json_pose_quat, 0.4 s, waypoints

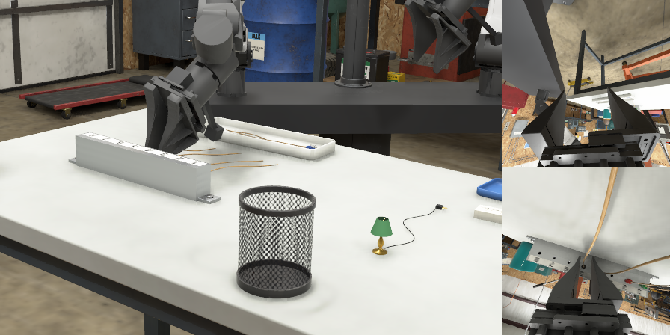R 627 -477 20, 47 -64 -61, 68 70 -22, 20. L 270 68 109, 4 -62 -78, 97 21 -13, 75. Camera 1857 -494 389, -95 13 -30, 13 99 3
{"right": {"position": [0.627, -0.477, 0.020], "rotation": [0.364, 0.289, 0.848, -0.254], "gripper": 0.020}, "left": {"position": [0.270, 0.068, 0.109], "rotation": [0.217, 0.575, 0.748, -0.250], "gripper": 0.075}}

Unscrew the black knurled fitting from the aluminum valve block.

{"right": {"position": [0.631, -0.479, 0.024], "rotation": [0.460, 0.397, 0.793, -0.034]}}
